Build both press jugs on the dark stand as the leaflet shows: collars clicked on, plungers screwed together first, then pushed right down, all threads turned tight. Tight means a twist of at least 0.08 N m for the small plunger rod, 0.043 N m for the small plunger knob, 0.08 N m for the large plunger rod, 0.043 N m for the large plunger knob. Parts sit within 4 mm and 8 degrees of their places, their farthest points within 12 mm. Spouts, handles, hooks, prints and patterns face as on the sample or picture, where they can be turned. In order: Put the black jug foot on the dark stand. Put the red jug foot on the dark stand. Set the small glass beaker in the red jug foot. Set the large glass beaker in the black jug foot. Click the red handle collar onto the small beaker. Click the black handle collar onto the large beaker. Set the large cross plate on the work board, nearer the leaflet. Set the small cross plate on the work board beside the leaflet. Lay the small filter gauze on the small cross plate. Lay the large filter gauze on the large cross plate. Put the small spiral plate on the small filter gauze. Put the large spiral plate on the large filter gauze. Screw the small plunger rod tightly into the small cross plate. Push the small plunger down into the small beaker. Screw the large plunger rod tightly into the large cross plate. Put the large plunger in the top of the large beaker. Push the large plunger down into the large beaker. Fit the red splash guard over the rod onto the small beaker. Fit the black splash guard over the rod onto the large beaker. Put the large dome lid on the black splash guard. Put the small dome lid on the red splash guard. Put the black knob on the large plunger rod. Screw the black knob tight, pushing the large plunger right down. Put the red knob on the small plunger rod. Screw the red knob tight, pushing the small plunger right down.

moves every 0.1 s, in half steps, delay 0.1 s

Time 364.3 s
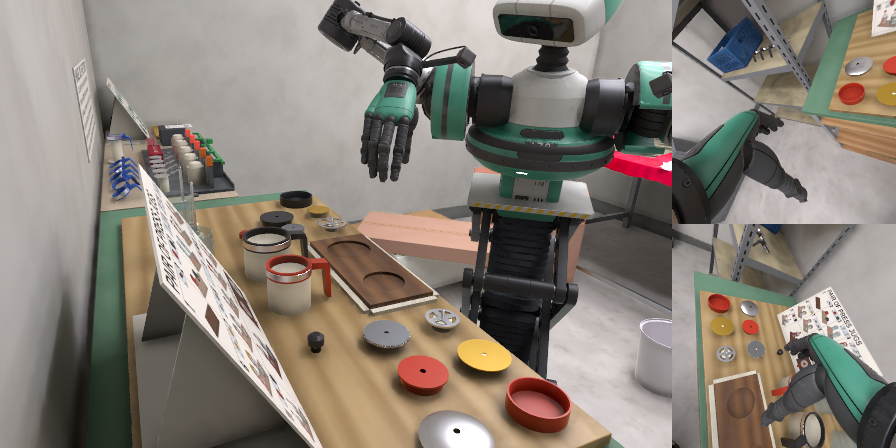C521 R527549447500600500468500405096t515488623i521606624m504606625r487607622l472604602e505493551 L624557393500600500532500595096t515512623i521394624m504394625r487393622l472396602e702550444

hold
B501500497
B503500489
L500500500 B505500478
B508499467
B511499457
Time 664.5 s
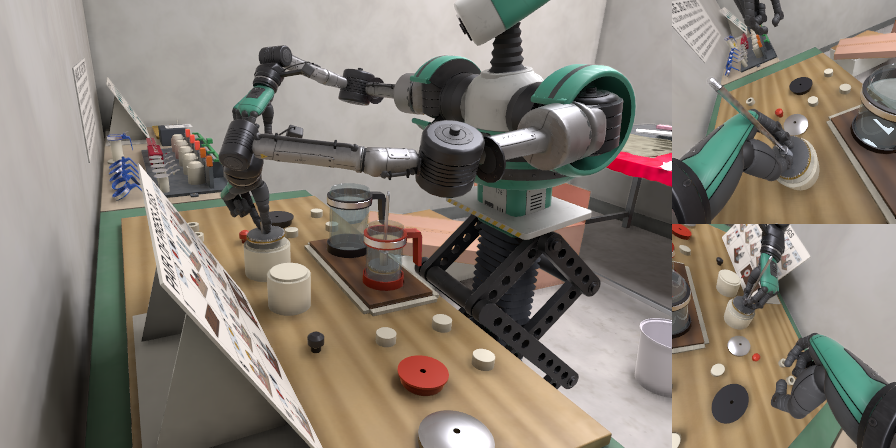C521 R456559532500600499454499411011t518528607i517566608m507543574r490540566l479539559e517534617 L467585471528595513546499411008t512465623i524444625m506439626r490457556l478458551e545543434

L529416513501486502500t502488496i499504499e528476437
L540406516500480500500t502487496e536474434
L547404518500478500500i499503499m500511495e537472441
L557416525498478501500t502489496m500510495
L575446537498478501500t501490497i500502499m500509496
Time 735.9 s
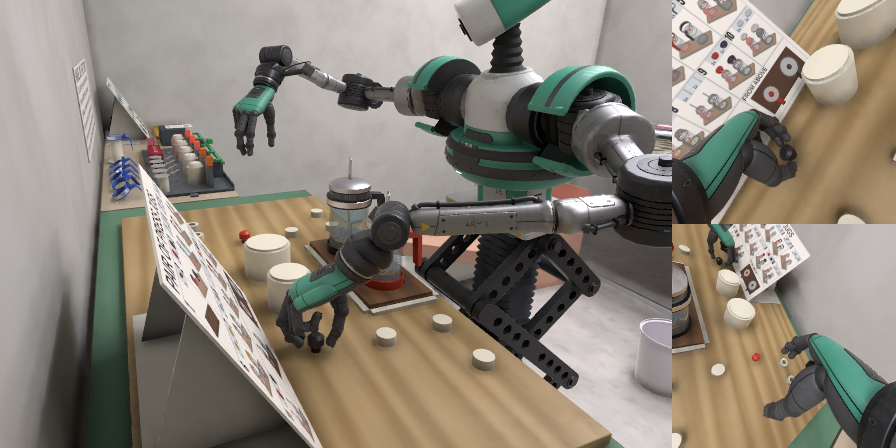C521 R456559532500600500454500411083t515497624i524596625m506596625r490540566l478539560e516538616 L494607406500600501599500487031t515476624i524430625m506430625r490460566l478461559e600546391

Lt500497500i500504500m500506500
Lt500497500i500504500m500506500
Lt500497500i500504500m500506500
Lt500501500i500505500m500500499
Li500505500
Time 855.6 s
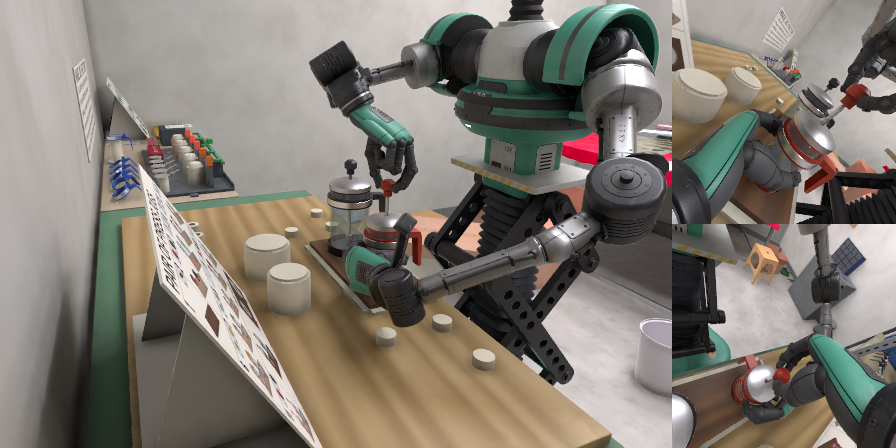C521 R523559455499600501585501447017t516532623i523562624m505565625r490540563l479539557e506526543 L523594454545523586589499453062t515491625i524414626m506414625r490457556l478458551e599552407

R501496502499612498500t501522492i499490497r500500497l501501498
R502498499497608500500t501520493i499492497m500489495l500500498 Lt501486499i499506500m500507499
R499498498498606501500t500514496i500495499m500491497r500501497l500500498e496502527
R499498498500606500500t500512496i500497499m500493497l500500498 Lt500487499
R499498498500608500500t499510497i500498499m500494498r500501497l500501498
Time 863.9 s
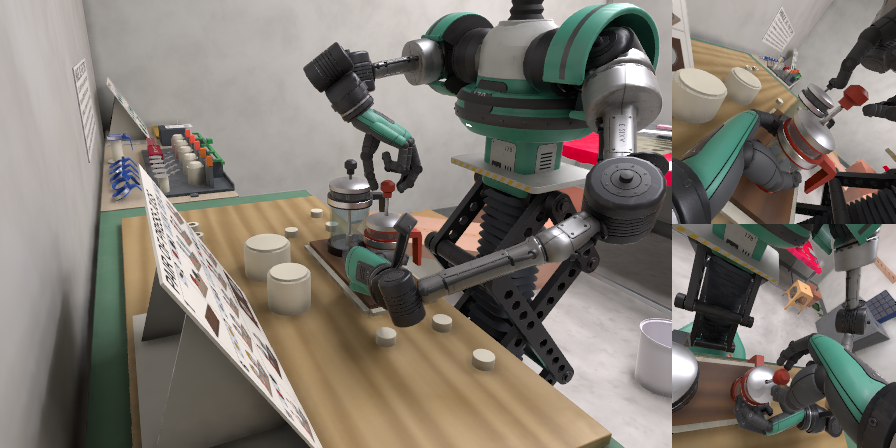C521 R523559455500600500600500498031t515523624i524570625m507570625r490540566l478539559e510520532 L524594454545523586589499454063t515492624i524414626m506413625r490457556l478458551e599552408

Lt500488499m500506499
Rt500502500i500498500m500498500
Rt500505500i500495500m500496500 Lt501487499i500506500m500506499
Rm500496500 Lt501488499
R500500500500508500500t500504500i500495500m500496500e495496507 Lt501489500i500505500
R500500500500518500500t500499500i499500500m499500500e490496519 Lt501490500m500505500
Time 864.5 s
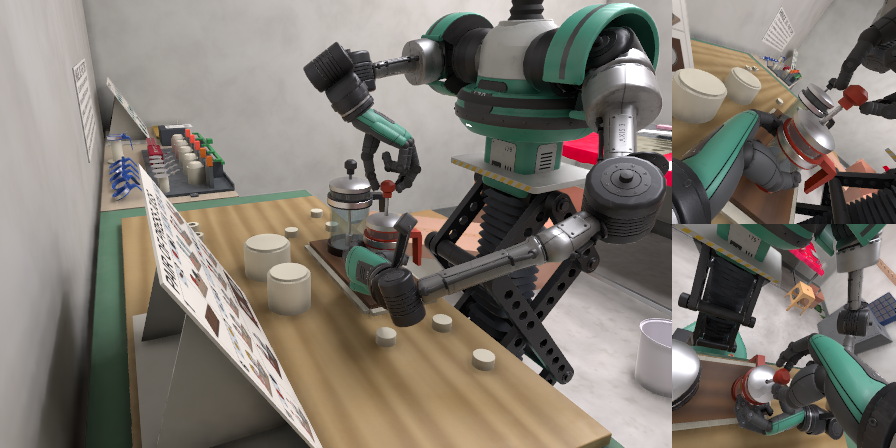C521 R523559455500600500600500499024t515527624i524566625m507567625r490540566l478539559e510520532 L524594454545523586589499454062t515491624i524414626m506413625r490457556l478458551e599551408

R501498502498538501500t501515496i498493498m499493498r500500499l501500499 Lt500491500i500504500
R503498500498560501500t503529489i498486495m499487494r500500497l501500497 Lt500490500
R501498502500584500500t505536484i498482494m499482492 Lt500488499i500505500m500506499
R501498502500602500500t504532486i498484494r500500497e474500590 Lt501486499i500506500m500507499
R500498500500610500500t503529488i497486495m500483493r500500497l500500498 Lt501485499
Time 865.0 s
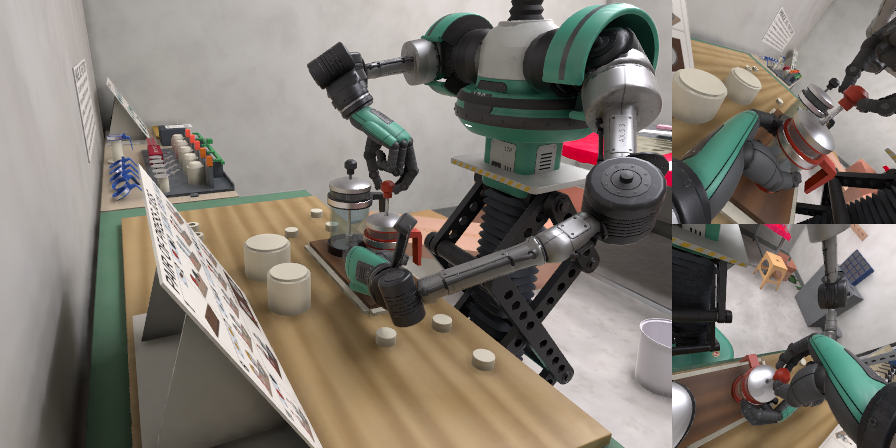C521 R523559455499600501590501456016t515532623i524561625m505565625r490540564l479540557e505521544 L523594454545523586589499453063t515491624i524414626m506413625r490457556l478458551e599552407

R502498499500608500500t502524491i498489496m501486494l500500498 Lt501487499
R502498499498604501500t501520493i499491497m501489496r500500497l500501498e488462551 Lt501488499m500506499
R500498500498598501500t501516495i499493498m500492497r500500497l500501498 Lt500489499i499505500
R500498500497596500500t500512497i499495499m500493498l500501498e498482510
R500498500499598498500t500509497i499497499m500494498r500501497l500501498 Lt500490500m499505500
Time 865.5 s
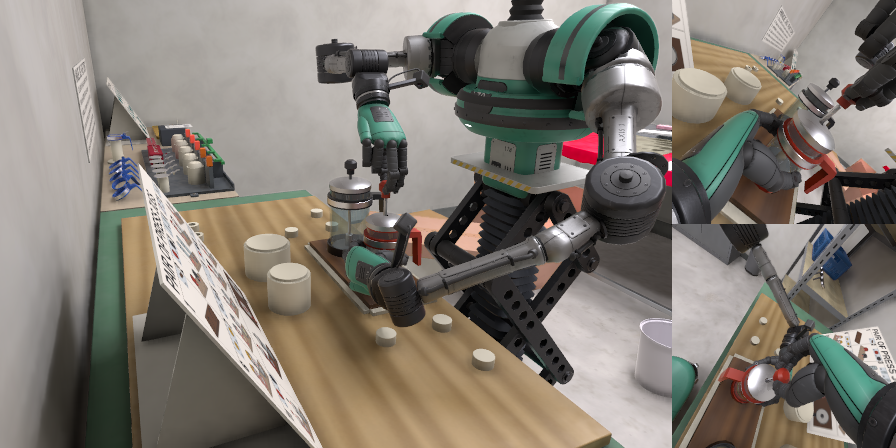C521 R523559455499600501515501401017t515531624i524561625m506565625r490540559l479540554e501514560 L523594454545523586589499453062t515491624i524414626m506413625r490457556l478458551e599552407

R499498498500602500500t500507498i499498499m500495498l500501498 Lt501491500i500504500
R499500498501606502500t500507498
R500500500501606502500t501509498i499497499m500494498r500501499e515490422 Lt501490499m500505499
R500500500501592502500t501513496i499494498m500492497r499502499 Lt500488499i500506500m500506499
R500500500501570502500t501516495i499493498m499491496
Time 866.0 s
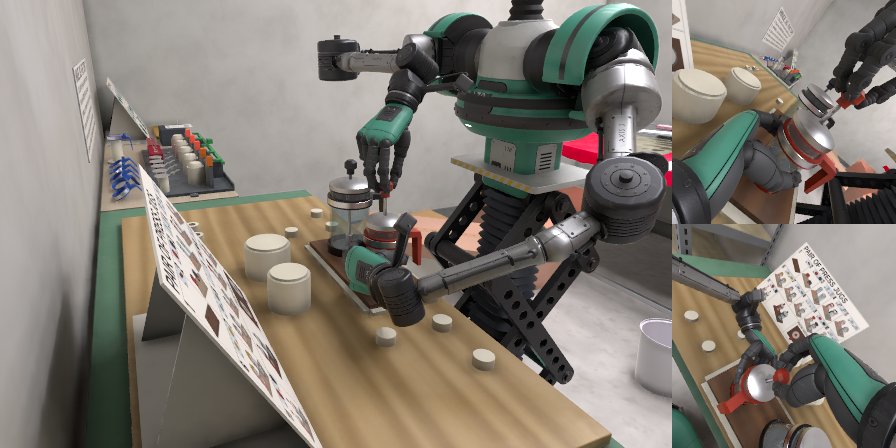C521 R523559455501600500430500429019t515530624i523562625m506565625r490541557l478542551e503512550 L523594454545523586589499453063t515491624i524414626m506413625r490457556l478458551e599552407

R500500500501538502500 Lt500490500
Rm499490496 Lt500491500i500505500
Rt501516495i499493498 Lm500505499
hold
Rt500511497i499496499m500494498 Lt500488499i499506500m500506499
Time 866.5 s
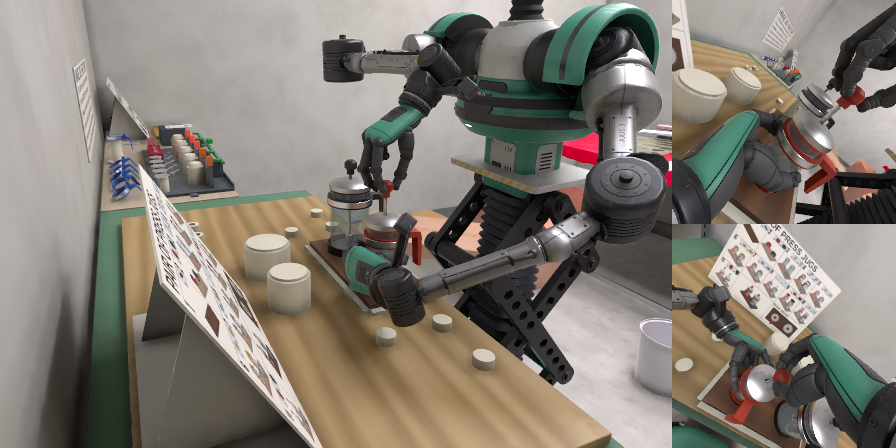C521 R523559455500600500411500455017t515531624i523561625m506565625r490543556l478542551e505513542 L523594454545523586589499453063t515491624i524414626m506413625r490457556l478458551e599552407

Rt500503500i500499500m500499500
R501500502500496500500t500499500i500501500m500501500
R501500502500490500500t500499500i500502500m500501500 Lt500489499i500506500
R498500501500480500500t500498500i500502500m500502500
R498500501500458500500t500498500i500502500m500502500 Lt500491500i500505500
R498498501500436500500t500496500i500504500m500504500e485496554 Lm500505500
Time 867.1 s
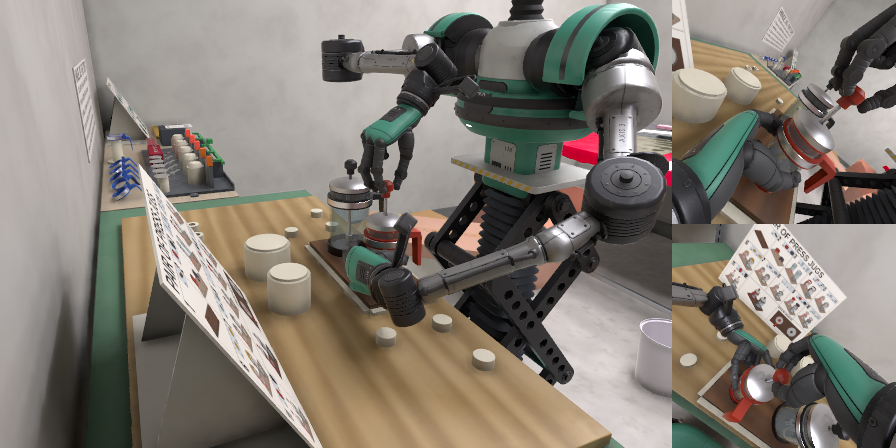C521 R523559455500600500417500445022t516528624i524564625m506567625r490543556l478542551e504513543 L524594454545523586589499454063t515491624i524414626m506413625r490457556l478458551e599552407

R500498500500410497500i500503500m500502500 Lt500492500
R500498500500396497500t500497500i500503500r500500503l501498502 Lt500490500
R500498500499394498500i500503500r500499504l501498503e492500556 Lt500488499i500506500m500506499
R500500500499398498500m501501500r500498507l501498504 Lt500487499m500507499
R502498499499402498500l500499505e499506514
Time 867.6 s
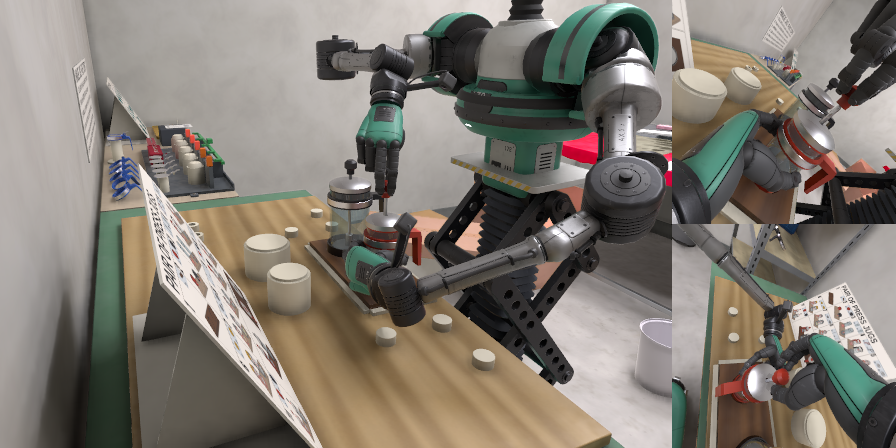C521 R523559455499600501487501401030t515524624i524569625m506569625r490542559l479540554e501513558 L523594454545523586589499454063t515491624i524414626m506413625r490457556l478458551e599551407

R503500500499404498500r500501503 Lt501488499m500506499
R502498499499402498500r500500502l500500503 Lt500489499i499505500
R500500500500398497500r500500502 Lt500490500
R500500500499392498500r500499502l501500502 Lt500491500i499504500m500505500
R500500500499388498500e522500411 Lt500492500i500504500m500504500
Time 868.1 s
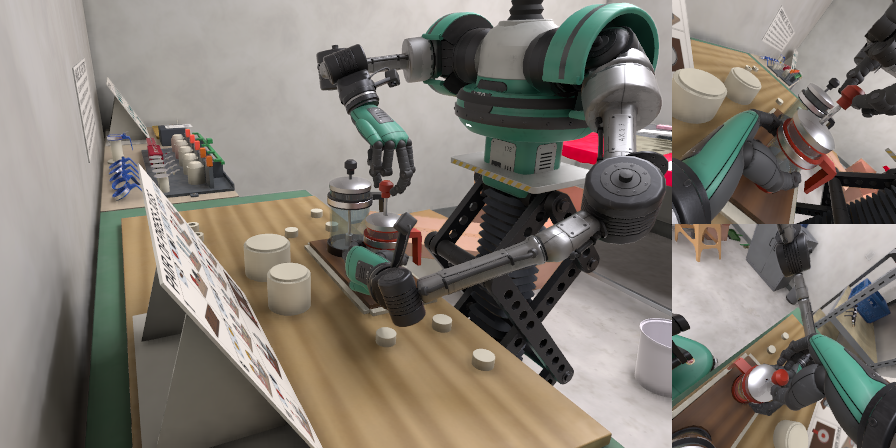C521 R523559455499600501570501429031t515524624i524570625m507570625r490541565l478539559e502518554 L523594454545523586589499453063t515492624i523414626m506414625r490457556l478458551e599551407

R500500500499394498500 Lt500490500m500505500
R500500500500412500500 Lt501488499i500505500m500506499
R500502500500438500500 Lt501487499i500506500
R498500501501470502500
Lt500489499
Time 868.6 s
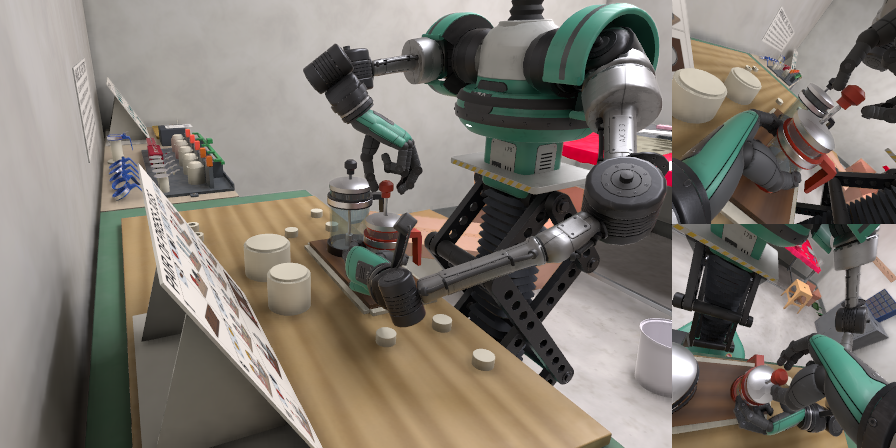C521 R523560455501600500600499498031t515524624i524570625m507570625r490540566l479539560e509518533 L524594454545523586588499453062t515491624i524414626m506413625r490457556l478458551e599552407

Lt500490499i499505500
Lt500491500m500505500
Rt500504500i500496500m500495500 Lt500492500i500504500m500504500
Li500503500
R500500500500504500500t500504500m500495500 Lt500491500i500504500r500500501l501500501
R500498500500510500500t500504500i500496500m500496500 Lt500490500m500505499
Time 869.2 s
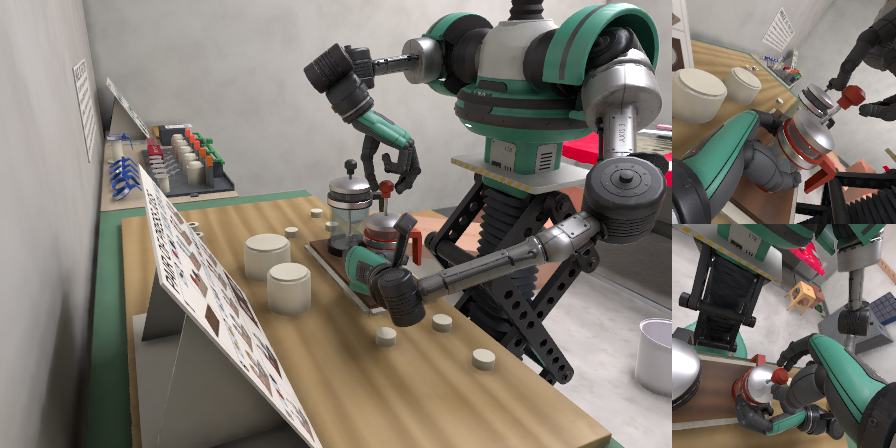C521 R523560455500600500600500499025t515526624i524567625m507567625r490540566l479539560e510518532 L523594454545523586589499454063t515492624i524414626m506413625r490457556l478458551e599552407

R502498499500524500500t500507498m500496498l500500499e489498527 Lr499500500
R503500500498546501500t502522492i499490497m499489495r500500498l500500498 Lt501488499i499505500m500506499l500500499
R501500502498570501500t504535485i498484494m499484492r500500497l501500497 Lt501487499i499506500
R501498502500594500500t504531487i498485494m499485493e471500587 Lm500507499
R501498502500606500500t503529488i497485495m499485494r500500497l501501497 Lt500488499i500506500m500506499
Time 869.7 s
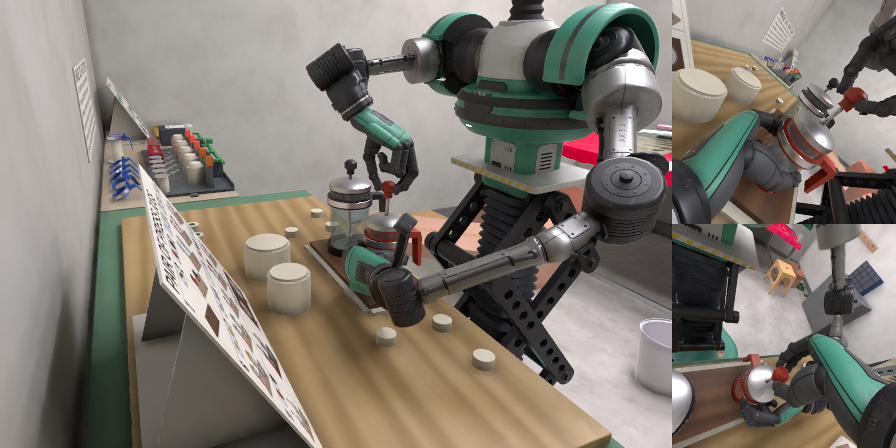C521 R523560455499600500594501466017t515531623i524564625m506563624r490540564l479539558e506519541 L524594454545523586589499453062t515491624i523414625m506413625r489457556l478459551e599552407

R501498502500606500500t503526490i497486496m499486495r500500497e480472582 Lt500489499i500505500
R502498499497604500500t502522492i498488497m500488496l500500498 Lt500490500m500505500r500499499
R500498497497598500500t502519493i499490497m500491496r500501497l500500498 Lt500491500i500504500
R499498498498592501500t502515495i499493497m500493497l500500498e497474521 Lt500492500m500504500
R500498500500594500500t501511497i498495498m500495498r500501497l500501498e500500500 Lt500491499m500505499
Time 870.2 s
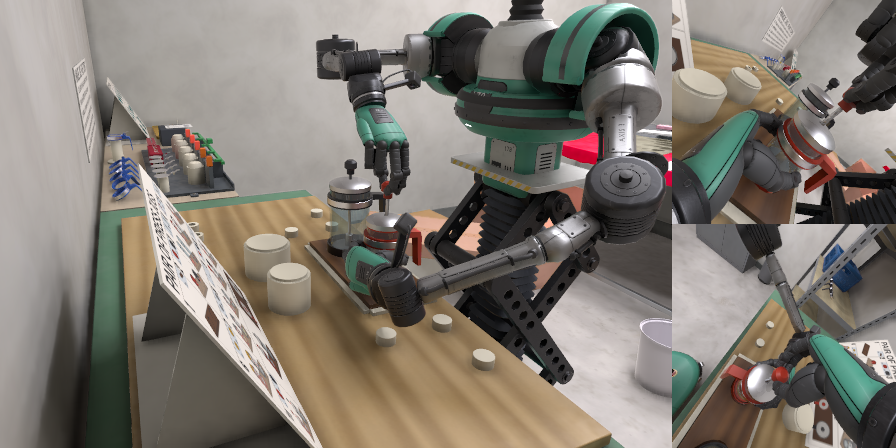C521 R523560455500600500519501402017t515531624i524564625m506563625r490541559l479540554e501510560 L523594454545523586589499454063t515491624i524414625m506413625r489457556l478459551e599552407

R500498500500600500500t501508498i499496499m500496499l500501498 Lt500488499i499505500m500506499
R499498498500606500500t501509497i499495498m500495498r500501498
R500500500501610502500t501513496i499493498m500494497l500501499 Lt501489500
R502500499501604502500t501514496m500493497r500501499l500501499 Lt501490500i500504500m500505500
R502500499501588502500t502518495i498491498m500492497 Lt501491500
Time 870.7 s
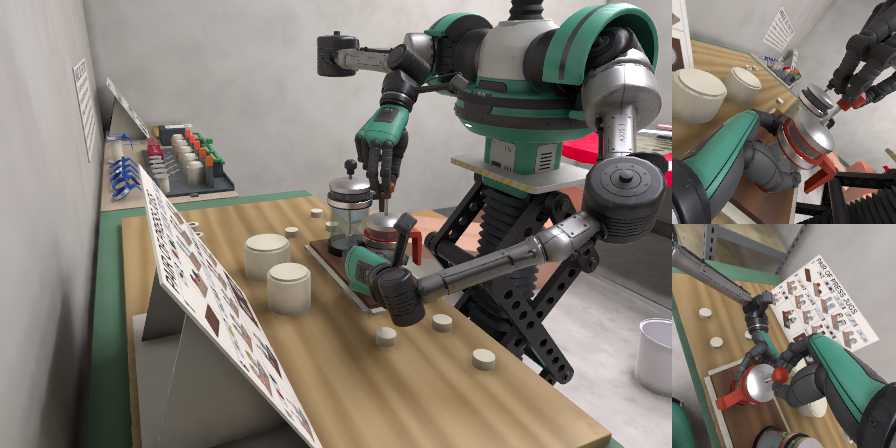C521 R523560455501600500440500420019t515530624i524564625m506563625r490542557l478541552e502511553 L523594454545523586589499453063t515491624i523414625m506414625r489457556l478459551e599552407

R500500500501560502500t502521493i498490497m499491496e518496443 Lm500504500l500500501
R500500503501528502500t502520493 Lm500505499
R500498503t502518494m500491497 Lt500490499
Rt502517494i499491497m500492497r499501499 Li500505500l501500500
hold
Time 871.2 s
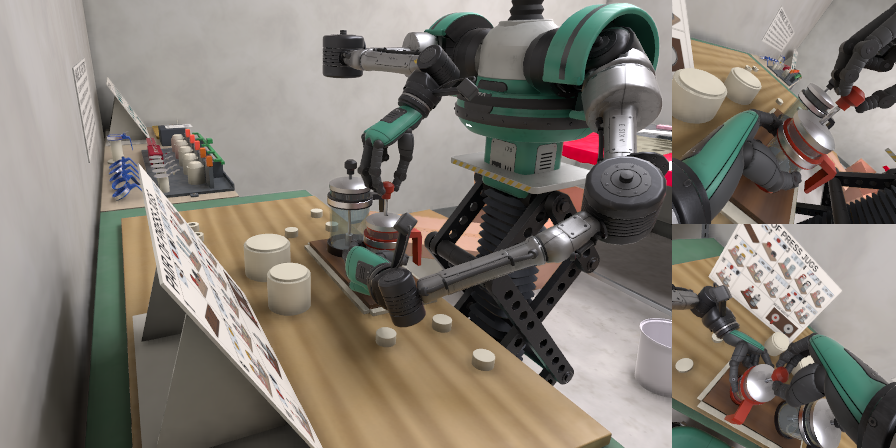C521 R523560455500600499411500455018t515531624i523564625m506563625r490542556l478542551e505510542 L524594454545523586589499453063t515491624i524414625m506413625r489457556l478458551e599552407

Rt500508498i499495499m500496499 Lt500491500i500504500
Rt499500500i499500500m500500499r501499500 Lt500492500
R500500500500496500500t500499500i500501500m500501500 Lt500493500i500503500m500504500r500501501
R500500500500488500500t500499500i500502500m500502500 Ll500500501
R501498502500472500500t500499500i500502500m500502500
R500498500500452500500t500498500i500503500m500503500 Lt501492500r500500501
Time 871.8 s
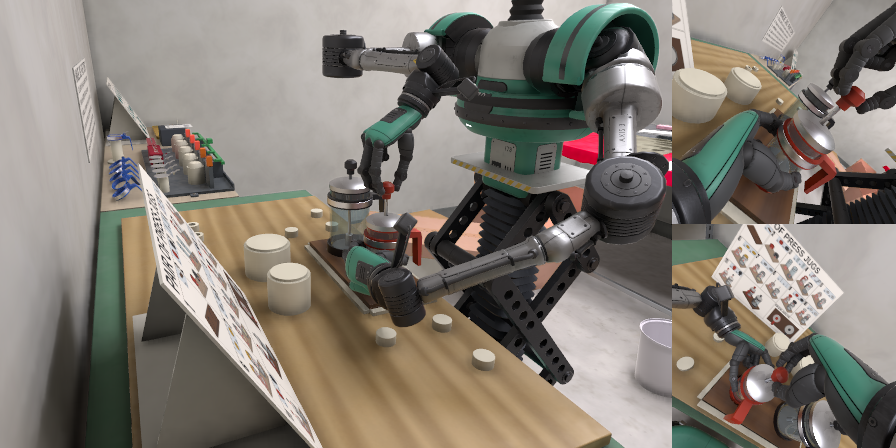C521 R523560455500600500413500451022t515529624i524566625m506565625r491542556l478542551e505510543 L524594454545523586589499454063t515492624i524414625m506413625r490457556l478458551e599552407

R500500500502428499500t500496500i500503500m500504500
R500500500502404499500i500502500r500500502l500499501e483502574 Lt501491500i499504500l501500500
R498498501499396498500t500497500
R501498502499398498500m500501500r499499506l501498505e493498550
R501500502499402498500i500501500r499499504l501499504 Li500504500m499505499r500500499
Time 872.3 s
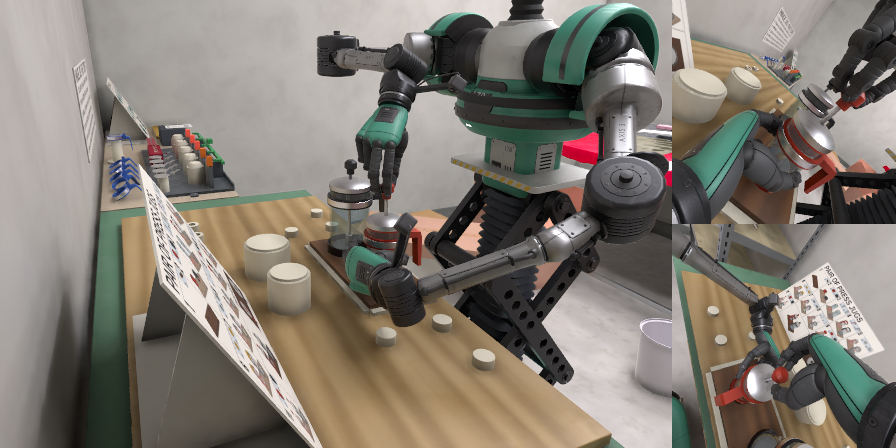C521 R523560455499600501465501407030t515525624i524569625m506569625r491542557l478541552e501511557 L524594454545523586589499454063t515491624i523414625m506413625r490457557l478458552e599551407

R500500500499406498500t500499500l501498504
R502500499499406498500r500498503l500500504 Lt500490499l500500499
R501500502499402498500r500498503l500500504 Lt500490500
R501500502500396497500r500499503 Lt500491500m500505500
R500500500500390497500e518516422
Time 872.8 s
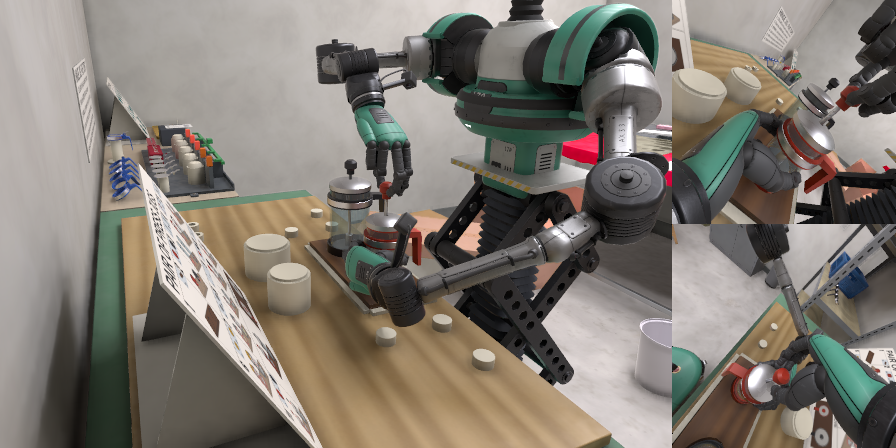C521 R523560455499600501550501413031t515524624i524570625m506570625r490539563l478539558e501516557 L524594454545523586588499453063t515491624i524414625m506413625r490457557l478459551e599552407

R500500500500386500500r500501501e525498409
R500500500498398501500r500501501 Lt501489499i500505500
R500502500500416500500e531490419 L501500502t501488499m500506499
R500500500500444500500 Lr500499499
Lt500490500
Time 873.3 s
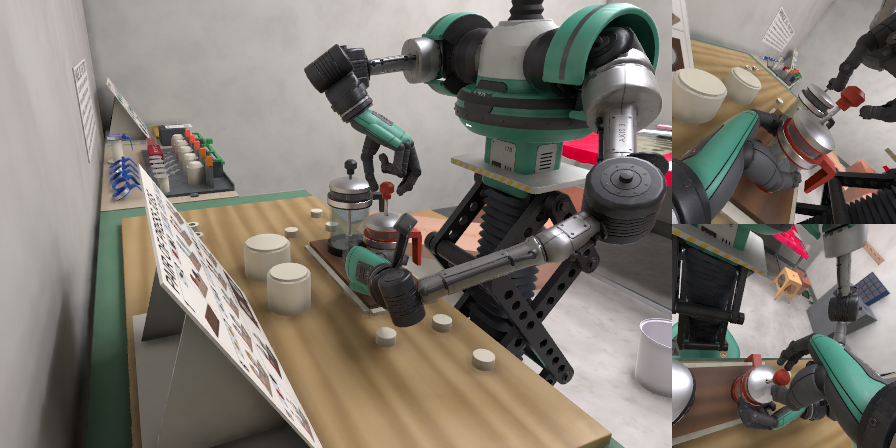C521 R523560455500600500599500488031t515524624i524570625m506570625r490540566l478539560e508518536 L524594454545523586589499453063t515491624i524414625m506413625r490457556l478459551e599552408

R498500501501494502500 Lt500491500i500504500m500505499
Lt500492500m500504500
Lt500492500i500503500r500501501l501500501
Lt500491500i499504500
Rt500504500i500495500m500495500 Lt500490499m500505499
R500500500500502500500 Lt500489499
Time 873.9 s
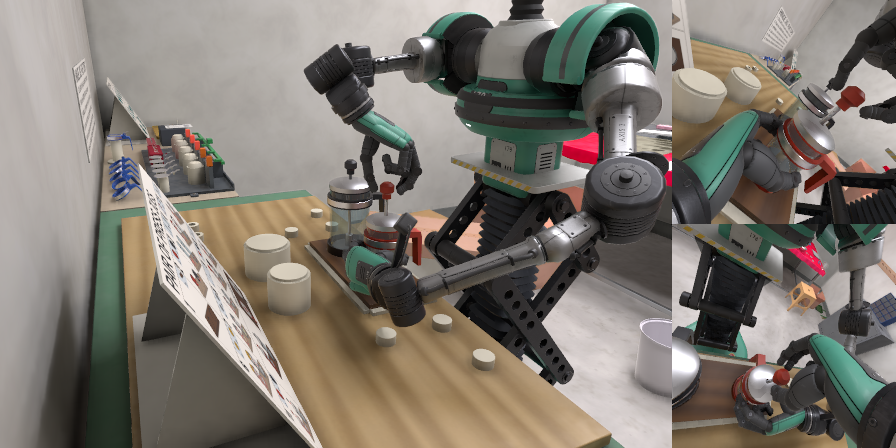C521 R523560455500600500600500499031t515524624i524570625m506570625r490540566l478539560e510517532 L524594454545523586589499453063t515492624i524414625m506413625r490458557l478459552e599551408

R500500500500506500500i500495500m500495500 Li500505500m500506499r500499499l500500499
R501500502500512500500t500503500i500496500m500497500
R501498502500530500500t500503500 Lt500491500i500504500m500505500
R501498502500552500500t500507498i499497499m500496498 Lt500492500m500504500
R501498502498576501500t502518494i499492497m500490496r500500497l501500498e471502574 Lt500493500i500503500r500501501l501500501
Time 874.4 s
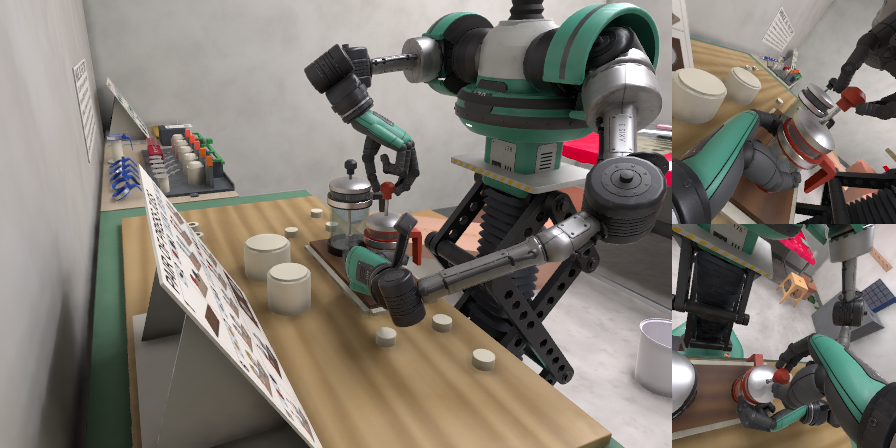C521 R523560455500600501599501483021t515528624i524563625m506565626r490540566l478539560e508517535 L524594454545523586589499454063t515491624i524414625m506413625r490457556l478459551e599551408

R501498502498596501500t502519494i499491497 Ll501500502
R500498500500606500500t502519493i499491497m500489495r500500497l501500497e475480589 Lr500501502
R502498499500606500500t502521493i498491497m499488495r500500497 Lt500492500r500500501
R502498499498602501500t502523492i498490497m499487495l501500498 Lt500491500
R500498500497596500500t502525491i498488496m499486494r500500497l500500498 Li500504500r500500499
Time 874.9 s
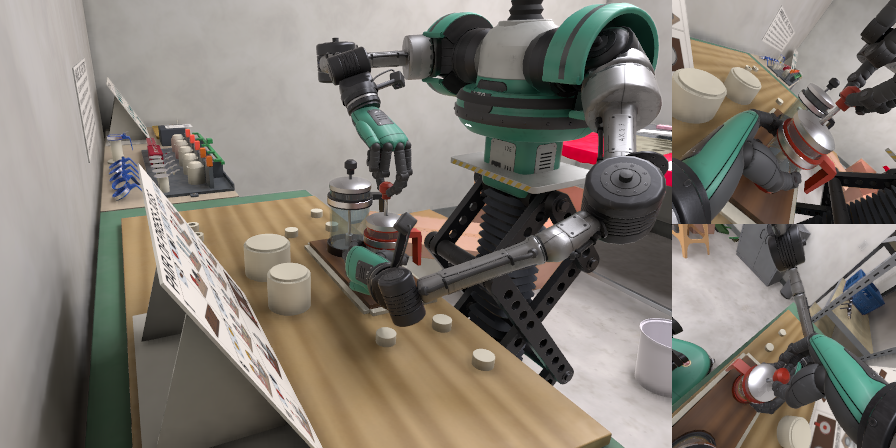C521 R523560455499600502549502413017t516530623i523562625m506564625r490540562l479539556e502514555 L524594454545523586589499454063t515492624i524414625m506413625r490458558l479459553e599551407

R500498500497592500500t502523492i499489497m500487495l500500498 Lm500505499l500500499
R500498500500596500500t501519493i499491497m500488495r500501497l500500498e500502497
R499498498500602500500t501516495i499493498m500490497l500501498e502524475 Lt500490499i499505500r500499499
R499498498500608500500t500514496i499494498m500492497r500501498l500501498
R500498497501612502500t500512497i499495499r500501498l500501498
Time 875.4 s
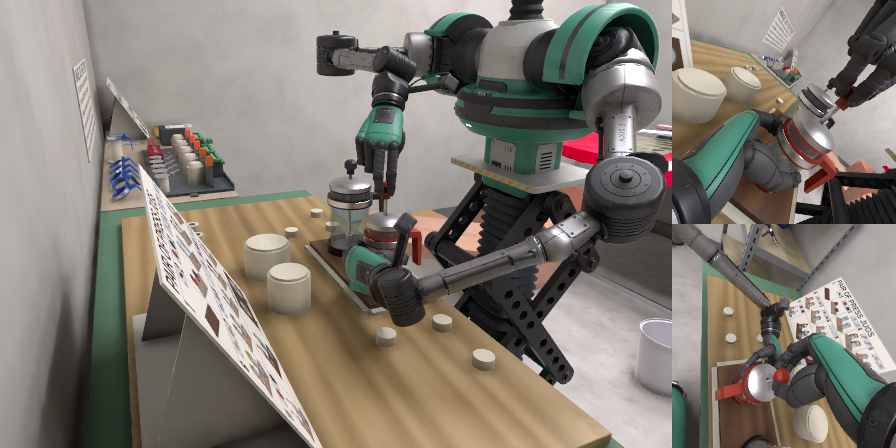C521 R523560455500600500462500407017t516530624i524561625m506563625r490541558l479540553e501510558 L524594454546523586588499453063t515491624i524414625m506413625r490457557l478459552e599552408

R502500499500600503500t500510497i499496499m500493497 Lt500491500i500504500
R500500500500582503500t500510498i499497499m500494498r500501499l500501499e521488428 Lt501492500m500504500
R501500502501554502500t500508498r499501499l500501499 Lt501493500i500503500
Rr499502499e509486474 Lr500501501l500500501
Rt500508498i500498499
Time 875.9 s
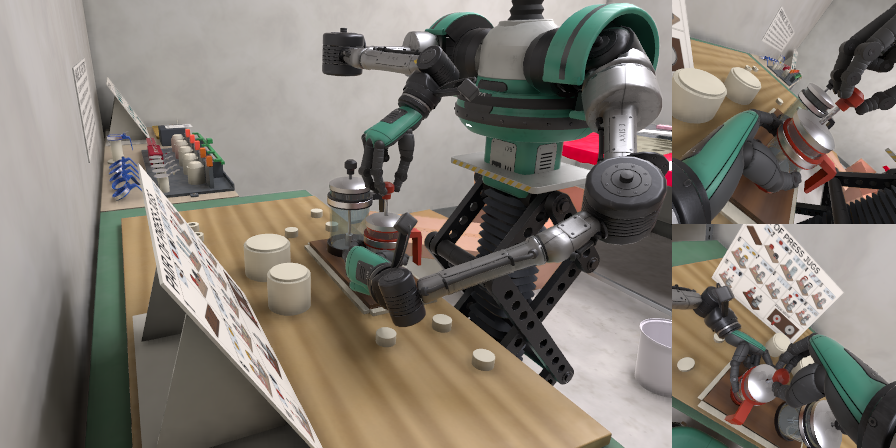C521 R523560455500600499411499455019t515529624i523562625m506564626r490542556l478542551e505509542 L524594454545523586589499453063t515491624i524414625m506413625r490457557l478459552e599551407

R498500501 Lt500492500
Rt500507498m500495498
Rt500503499i500499500m500498499
Rt500499500i499500500m500501500
R501500502500494500500t500499500i500501500 Li500504500
R501498502500486500500t500498500i500502500m500502500
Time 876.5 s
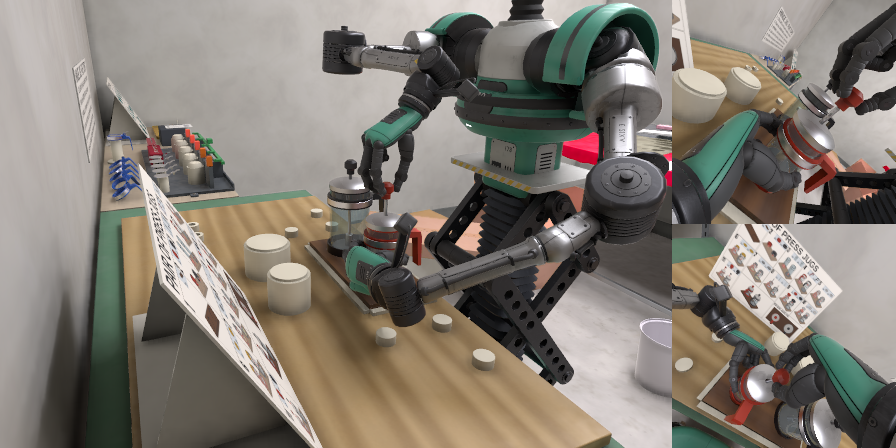C521 R523560455500600500411500454021t515528624i524562625m506565626r490543556l478542551e505508542 L524594454545523586589499453063t515491624i524413625m506413625r490458558l478459553e599552407

R500498500500470500500t500498500i500503500m500502500 Lt500491500l501500499
R500498500500448500500t500496500i500504500m500504500 Lr499499499
R500500500502422499500i500505500m500505500r500500503l501498504
R498498501502402499500i500504500r500499504l500499503e485504572 Lm500505499
R498498501499396498500r500498507l501498506e490500563 Lt500490499i499505500m500506499r500500499
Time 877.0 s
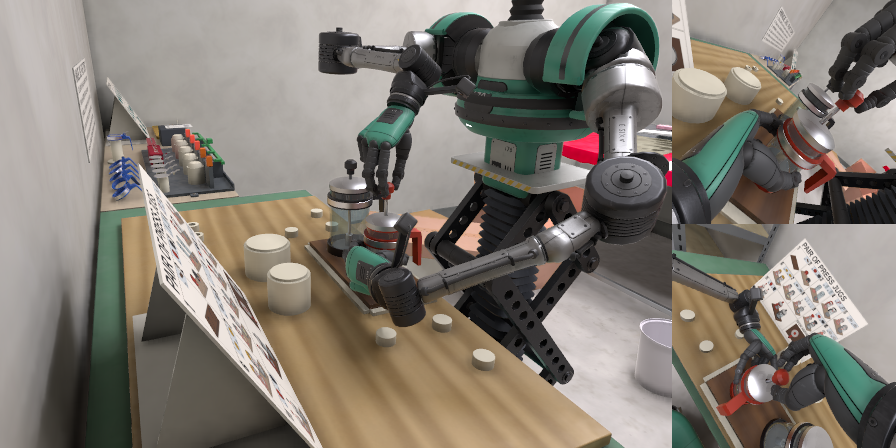C521 R523560455500600501442501419030t515524624i524568625m506570626r490543557l478541553e502509550 L524594454545523586589499454063t515491624i524414625m506413625r490457557l479459552e599552407

R500498500499398498500i500502500r500499504l500499503e495496544 Ll500500499
R500500500499404498500l500500503
R500498500499408498500r500500502l500500502 Lt501491500i500504500m500505500
R503500500500408497500 Lt501492500i500503500m500504500
R503500500500402497500r500500502 Lt501493500r500500501l500500501
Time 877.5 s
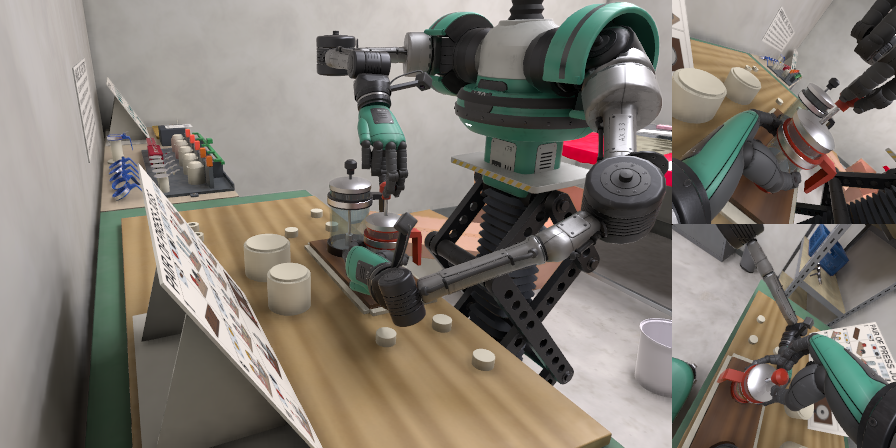C521 R523560455499600501527501404032t515523624i524570625m506571626r490542563l478540558e501511560 L524594454545523586589499454063t515492624i523414625m506413625r490457556l478459551e599551408

R501500502499396498500l501500501 Lt500494500m500503500
R501502502499390498500r500499501l501500501e517518426 Lr500500502l501500502
R500502500499388498500r500499501
R499500498500400500500e531492409 Lt500492500m500504499
R500500500500418500500r500499501
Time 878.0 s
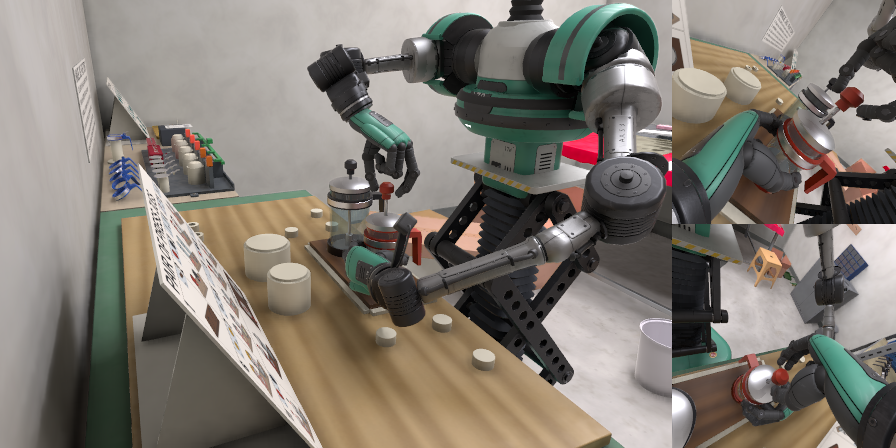C521 R523560455500600500595500468033t515523624i524570625m506571626r490541565l479539559e505518544 L524594454545523586589499453063t515492624i524414625m506413625r490457558l479459553e599552407

R498498501501448502500
R500500503501478502500 Lr500500499
Lt500492500l500500499
Li500504500
R500500500m500498499 Lt501491500m500505500
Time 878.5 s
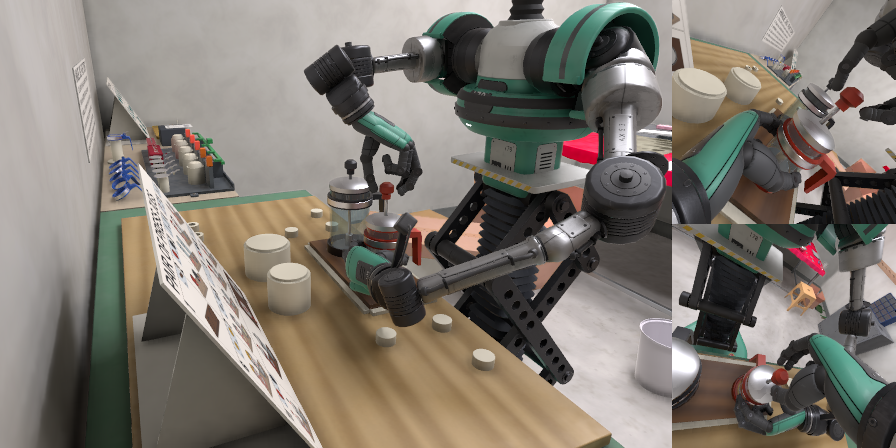C521 R523560455500600500600500499033t515523624i524570625m506571626r490540566l479539559e509516533 L524594454545523586589499453063t515492624i524414625m506413625r490458558l478459552e599551408

Rt500504500i500497500m500494499 Lr500500499
Rm500495500
R500500500500506500500t500504500i500497500m500496500 Lt500491500
R500498500500514500500t500504500i500497500m500497500
R501498502500532500500i500497500
